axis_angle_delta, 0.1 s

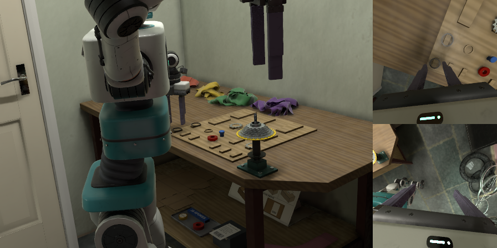R 333 -425 460, 0 0 -100, 0 -100 0, 128. L 164 524 55, 0 0 -100, 88 -47 0, 50. Base. Camera 136 -1299 650, 4 95 -32, 99 -6 -8

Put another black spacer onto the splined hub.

right position: 0.0 0.0 0.0
left position: 0.0 0.0 -0.7; rotation: 0.82 0.57 0.02 0.1
base: 0.0 0.0 0.0
